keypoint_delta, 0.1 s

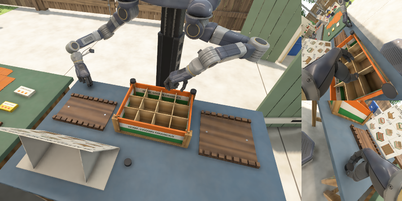R -402 729 843, 0 100 -1, 51 -1 -86, 25, tips 15 26 124, 23 67 126, 5 66 125, -10 40 60, -21 40 54. L 134 572 624, 0 100 0, 97 0 -25, 47, tips 15 -16 124, 24 -78 125, 6 -78 125, -10 -40 66, -21 -39 59. Base. Camera 749, 1 73 69, 100 -1 0

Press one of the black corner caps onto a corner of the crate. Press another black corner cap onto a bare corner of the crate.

R500500499507501488491501514t505537484i498479492m500482492r500501498l500501498 L500500500495500501504500499t500500500i500500500m500500500r500500500l500500500 B500500500
